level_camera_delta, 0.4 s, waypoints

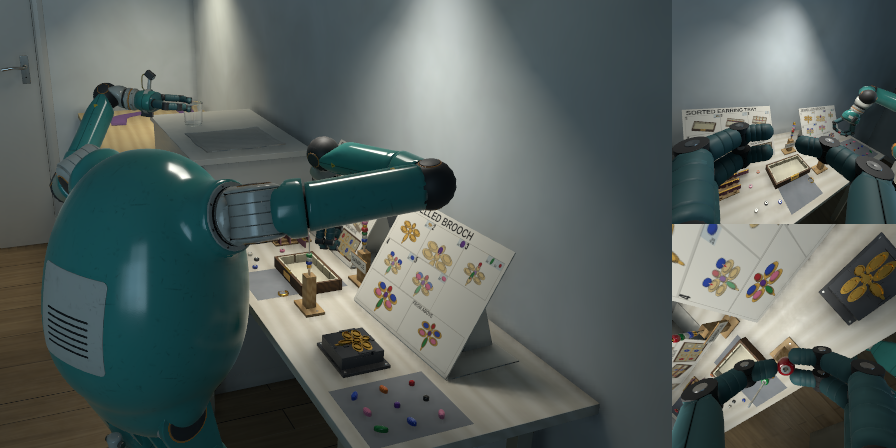R 6 636 1623, 11 96 24, -31 27 -91, 10, tips 0 -15 130, 12 12 130, -12 13 130. L -388 408 2032, 99 7 -15, -14 -10 -98, 21, tips 0 20 129, 12 -18 130, -12 -18 130. Base. Camera 846, 1 34 94, 100 -2 0

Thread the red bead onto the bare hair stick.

R448481566478501511498t500501500i500499500m500499500 L500502501500500500499t500500500i500500500m500500500 B500500500
